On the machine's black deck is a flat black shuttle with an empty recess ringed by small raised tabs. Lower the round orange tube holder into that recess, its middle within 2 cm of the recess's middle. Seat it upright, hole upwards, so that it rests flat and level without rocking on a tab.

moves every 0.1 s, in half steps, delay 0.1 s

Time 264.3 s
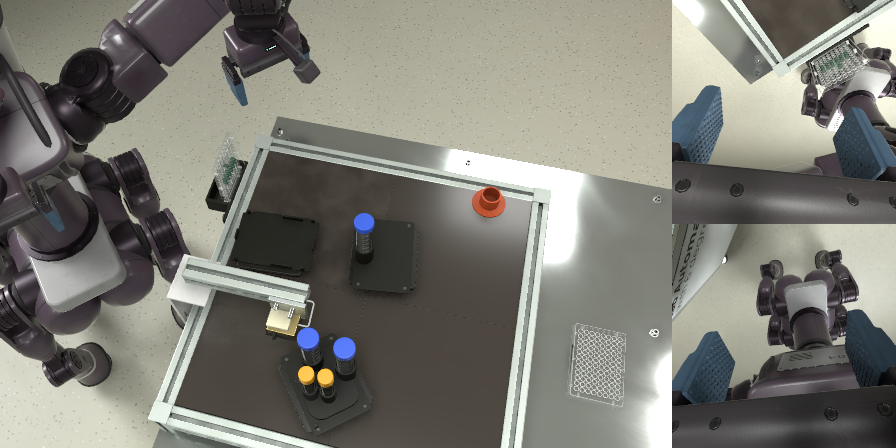C562 R387696355501600500414500449094e342690294 L472688417499600500414499450094e464683494

hold
L516506497500498500500
L541514493500496500497e509508492
L567524490500492498500e520520484
L587532487498486498495e527532479
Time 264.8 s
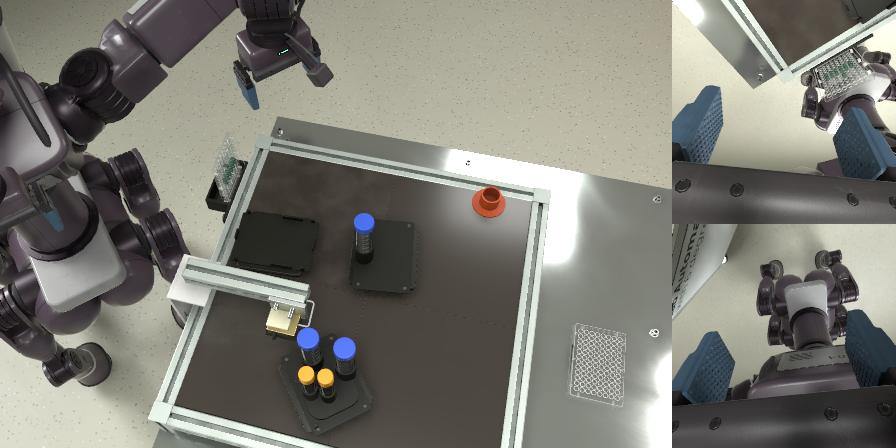C562 R387696355501600500414500449094e342690294 L478690415499600500415499448094e465684493

L597538485498482498500e528532475
L601542484497480496500e524524475
L603544484497478496500e520516476
L601546486497476496497e519510472
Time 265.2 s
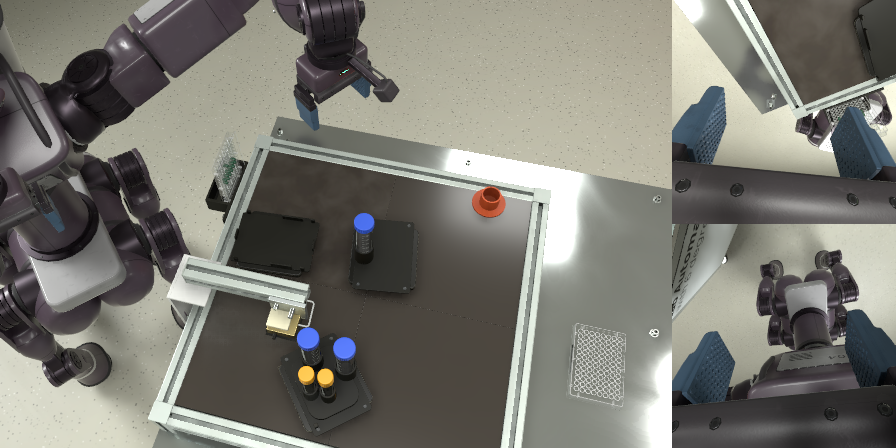C562 R387696355501600500414500449094e342690294 L499699411501600498423499437089e471690488

L601550486499474494500e519510470
L601552484499474494500e520510466
L601552484497474494500
L599554485497474496496
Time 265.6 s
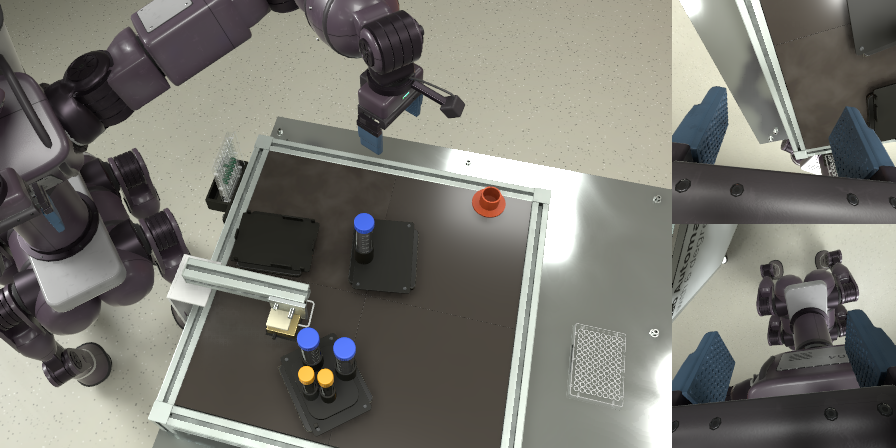C562 R387696355501600500414500449094e342690294 L520709408503600498436500423086e475692481

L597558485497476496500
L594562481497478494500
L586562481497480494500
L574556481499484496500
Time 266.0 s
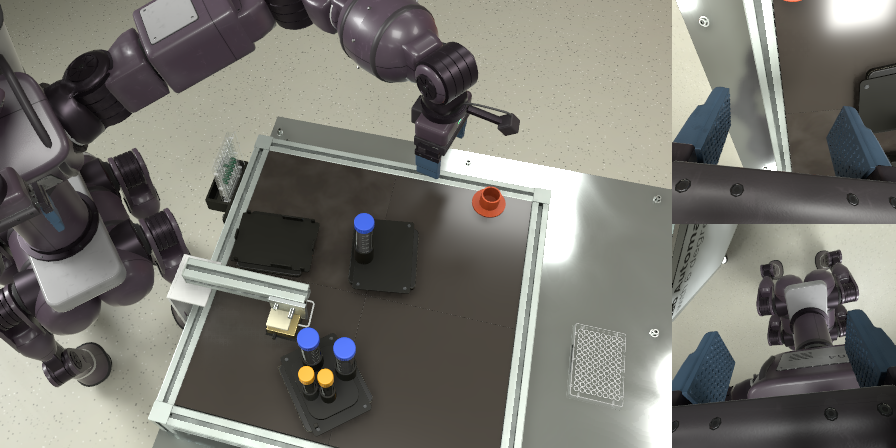C562 R387696355501600500414500449094e342690294 L541722403506600496451500413082e479692471

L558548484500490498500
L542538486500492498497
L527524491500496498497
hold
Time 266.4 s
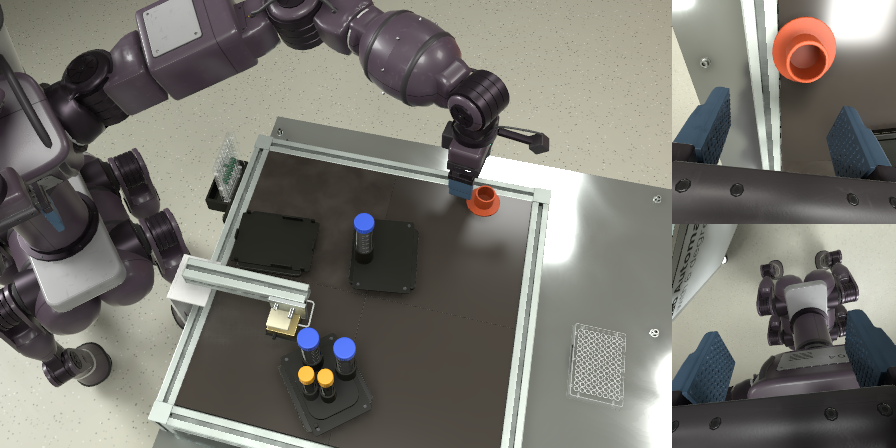C562 R387696355501600500414500449094e342690294 L552732400507600497457500410082e482692459

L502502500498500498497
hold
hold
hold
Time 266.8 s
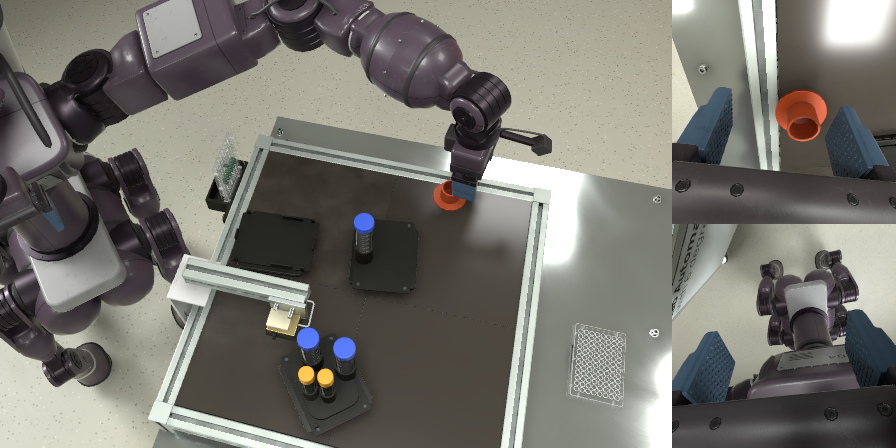C562 R387696355501600500414500449094e342690294 L553732400508600496457499410079e483693458

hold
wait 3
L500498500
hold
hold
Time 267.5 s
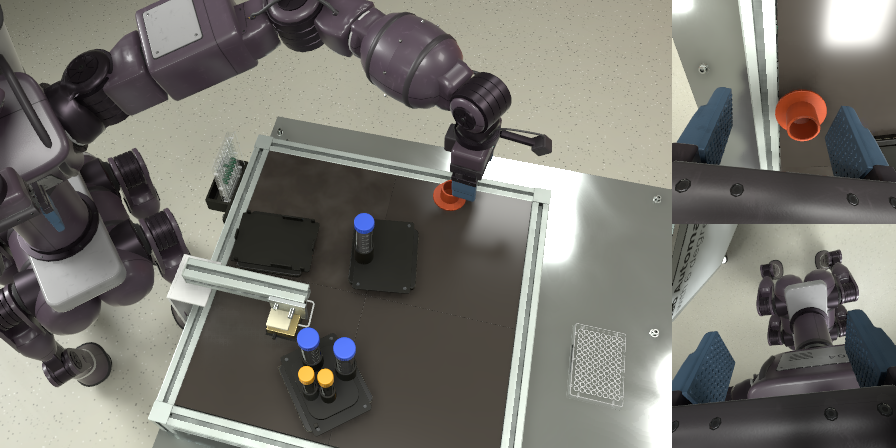C562 R387696355500600500414500449094e342690294 L553732400508600496457500410079e483693458

hold
L478498500500498500500
L453496498500494500500
L437492501500492502500
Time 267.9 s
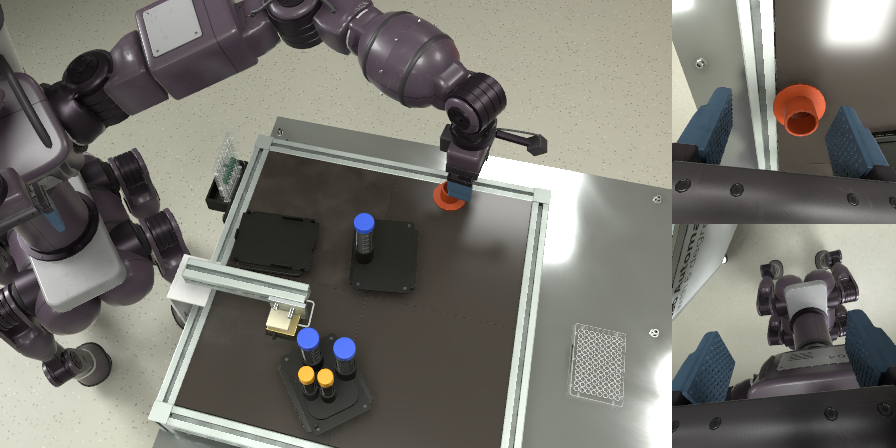C562 R388696355500600500414500449094e342690294 L550732400508600496459500409079e482692460

L435492499500492502500
L447500497500494500500e494508536
L461506499500496500500e494510525
L480506500500498502500e498506511
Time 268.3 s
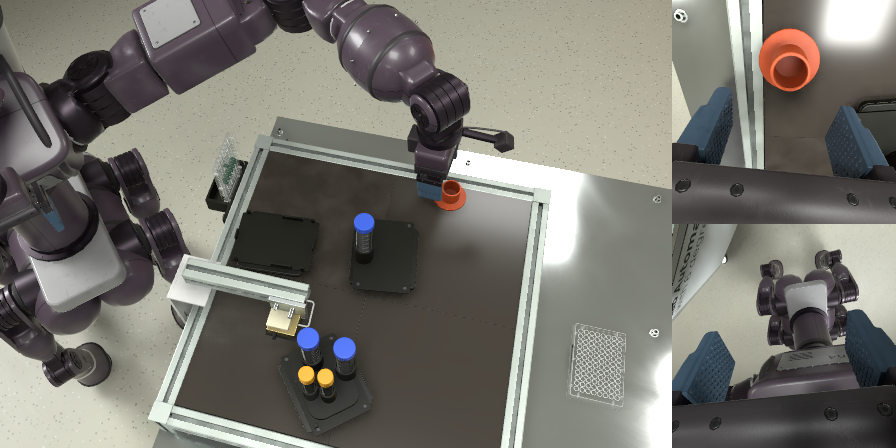C562 R387696355500600500414500449094e342690294 L537731400509600497463500407079e480693470

hold
hold
hold
hold
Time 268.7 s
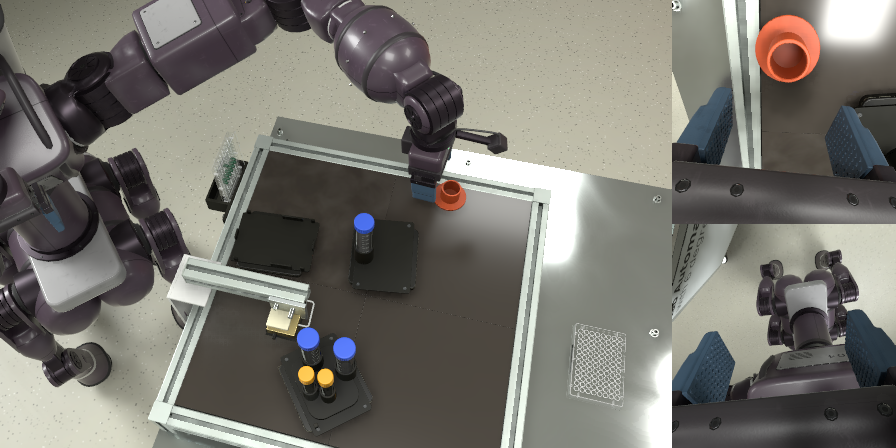C562 R387696355500600500414500449094e343690294 L536731400508600497464500407079e479694471

L500500500
L500502500
L500502500
hold
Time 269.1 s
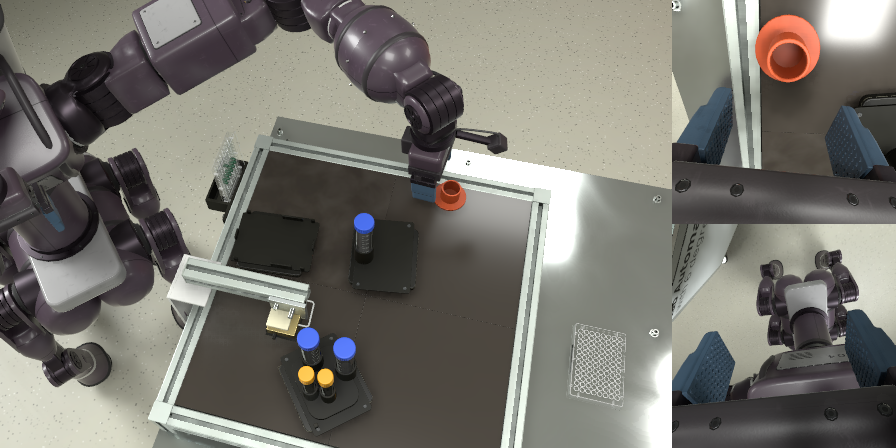C562 R387696355500600500414500449094e343690294 L536731400508600497464500407079e479694471

hold
L519512495500500500492
L539522489500500500485
L541532489
L533534490500500498481
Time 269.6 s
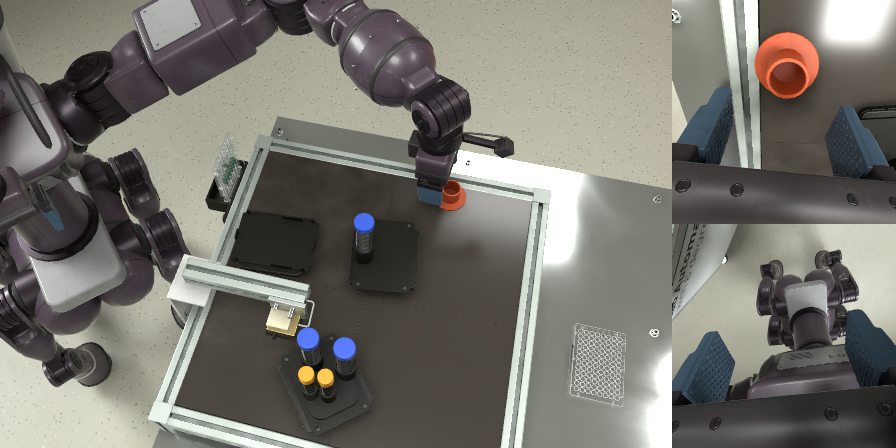C562 R387696355501600500414500449094e342690294 L540734399507600497464500407079e480693468

L519528495
L508524499
L502514500
hold
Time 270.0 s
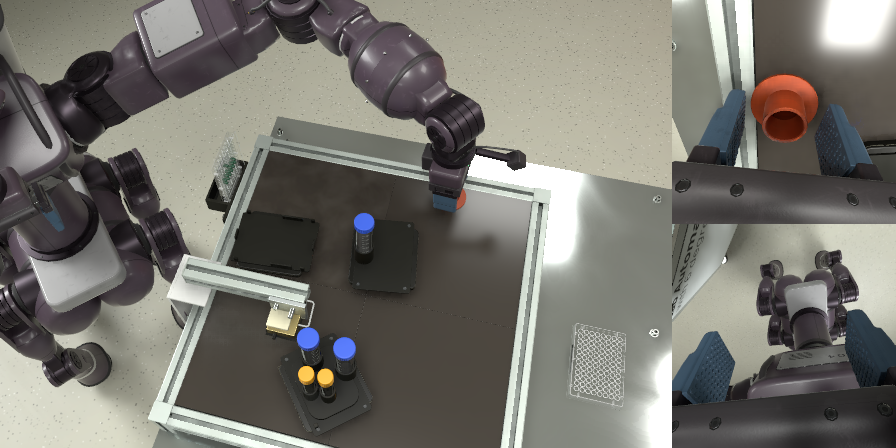C562 R387696355501600500414500449094e343690294 L545740397508600497464500407060e482693464

hold
L500500500500500500460
L500500500500500500460
L500500500500502500460
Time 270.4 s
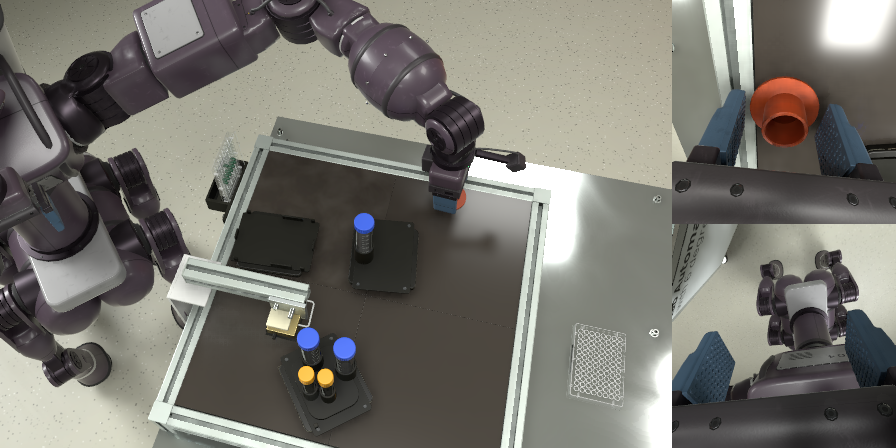C562 R387696355501600500414500449094e343690294 L545741397508600497464500407060e482694464

hold
L500500500500500500500
L500500500500498500460
L500500500500500500490
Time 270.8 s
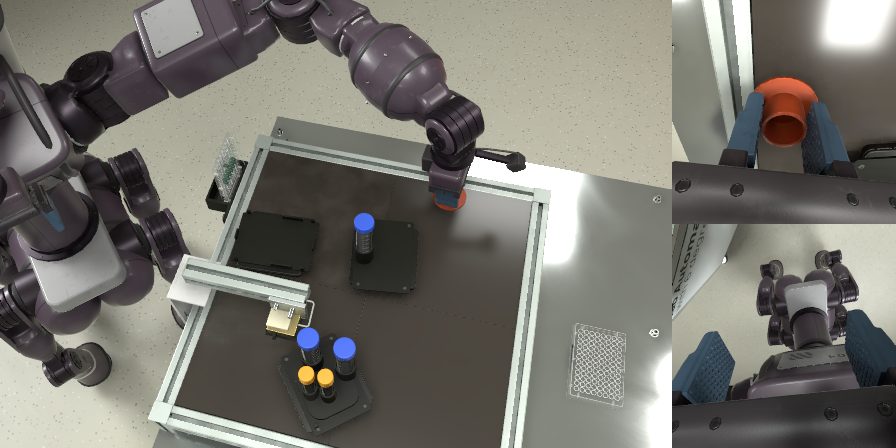C562 R387696355501600500414500449094e343690294 L545741397508600497463500407034e482694464

L500500500500500500490
L500500500500500500490
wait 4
L498480502
L493460505500498500500
L478444512500496500500
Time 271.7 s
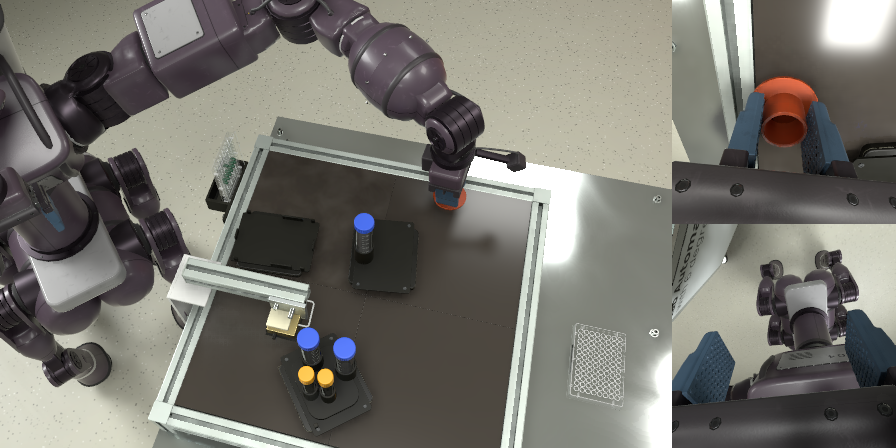C562 R387696355500600500414500449094e343690294 L545739397508600497463500407034e482694464

L459436519500494500500
L435442522500492500500
L412456520500492502500
L399470512500490502500
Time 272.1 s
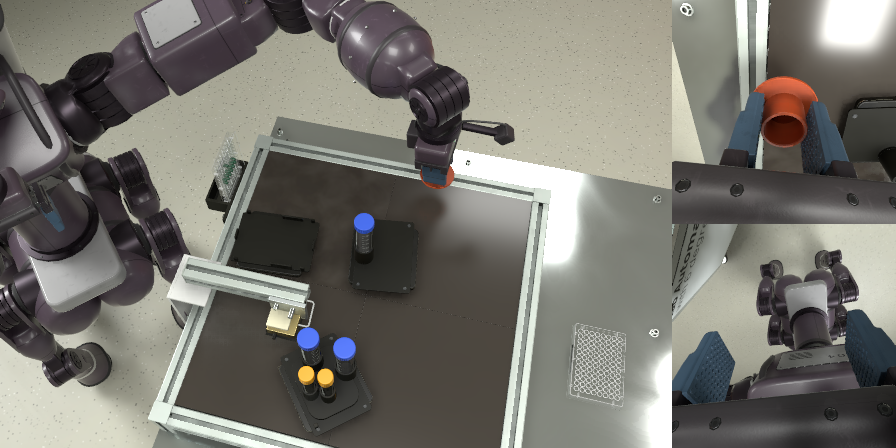C562 R387696355500600500414500449094e342690294 L536727401509600497467500405034e479694472

L395480502500490502500
L393488491500490502500
L391492483500488502500
L394496474500488502500
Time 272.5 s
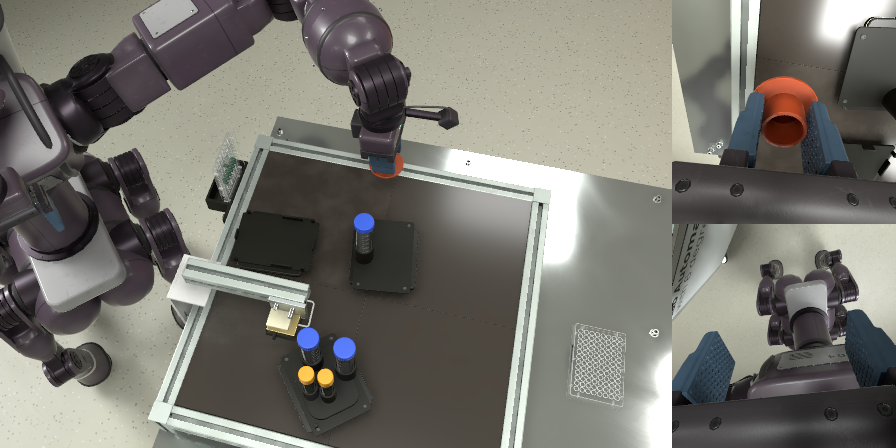C562 R387696355500600500414500449094e343690294 L514721402509600498475500403034e476698482

L396500466500488502500
L399502455500490502500e507484481
L401506446498490502500
L408512439500490502500
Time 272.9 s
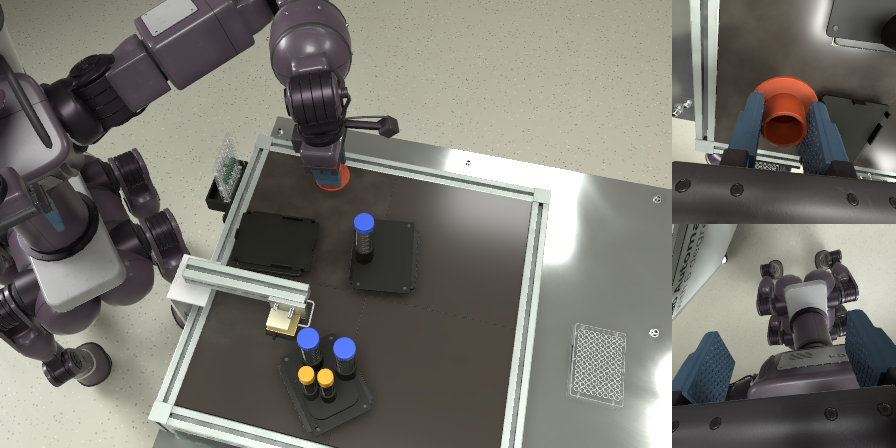C562 R387696355500600500414500449094e342690294 L491721396510600499483501401034e476697481

L417520433500492502500
L436530434500494502500
L453534443498494502500
L475536462
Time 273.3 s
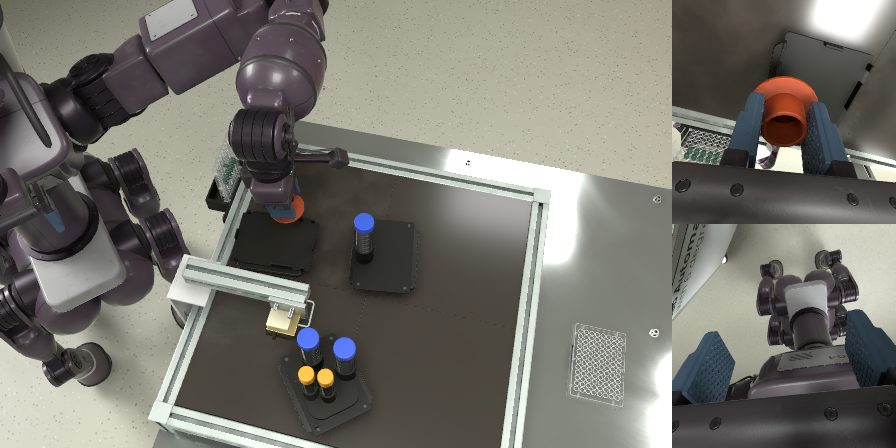C562 R387696355500600500414500449094e342690294 L474725383510600500490501401034e480693469

L490536479
L497522492
hold
L500500500
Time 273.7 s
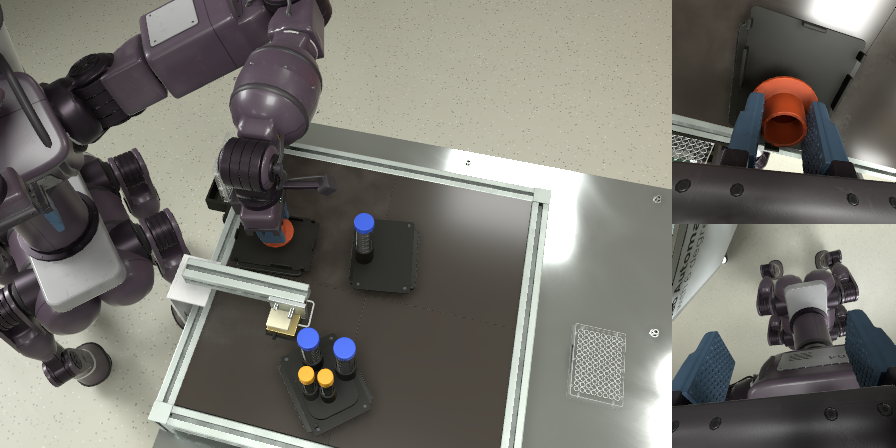C562 R387696355500600500414500449094e342690294 L470732377509600500491500400034e481691464

hold
hold
hold
L493510497500498500500
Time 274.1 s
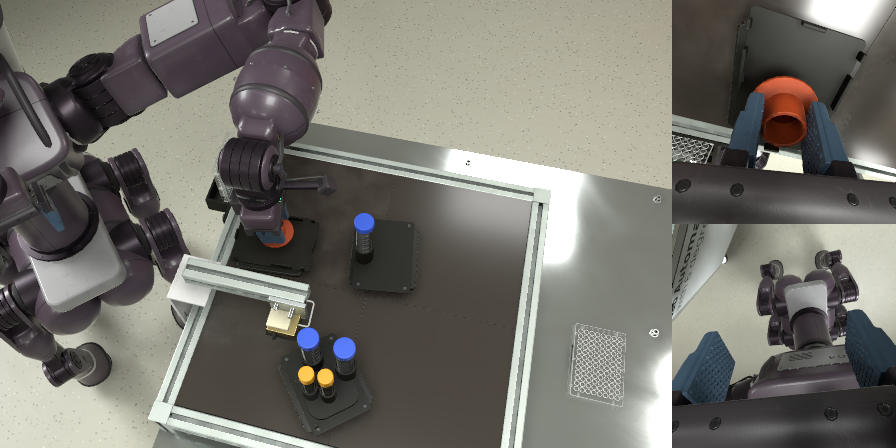C562 R387696355501600500414500449094e342690294 L470732377509600499491500400034e481691464

L489520494
L491522495
L496518499
L498514500
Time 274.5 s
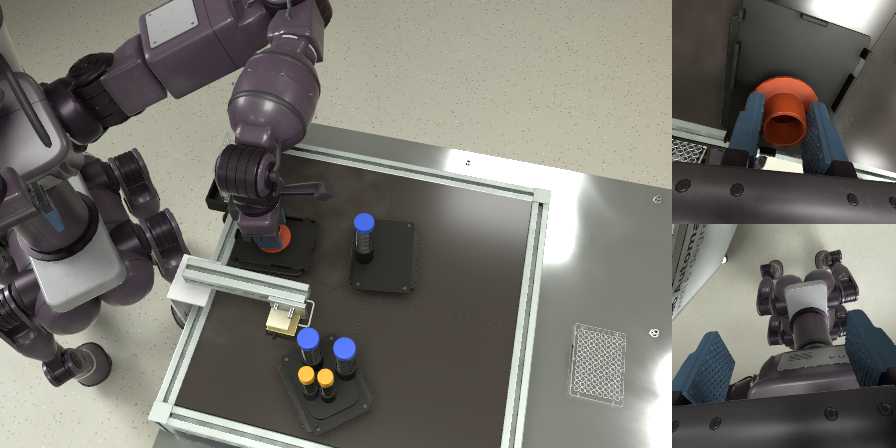C562 R387696355501600500414500449094e342690294 L468735376509600500492500400034e481691463

L500508498
L500504498
hold
hold
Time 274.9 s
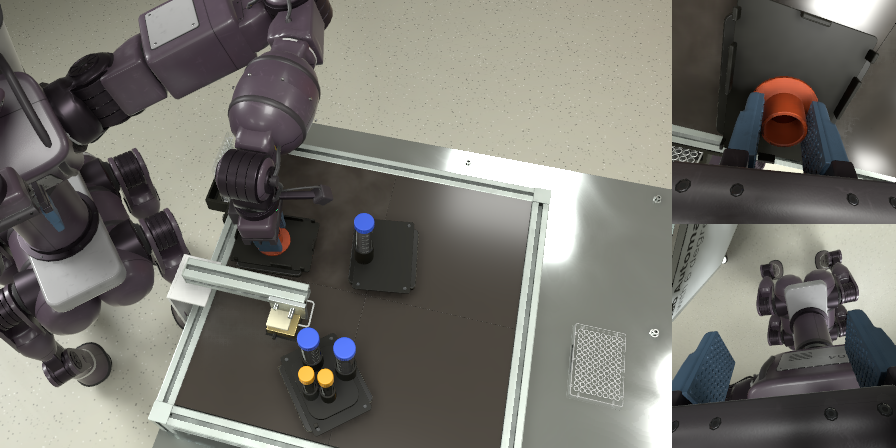C562 R387696355501600500414500449094e342690294 L468737376509600500492500400034e481691463

hold
L500502500500500500520
hold
hold
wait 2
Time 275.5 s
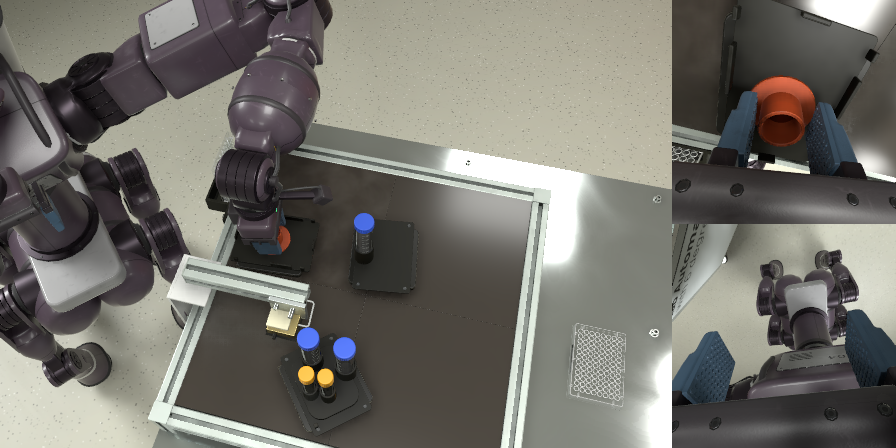C562 R387696355501600500414500449094e342690294 L468737376509600500492500400051e481691463

hold
L500494500500500500508
L494470501
L486440500500500500511
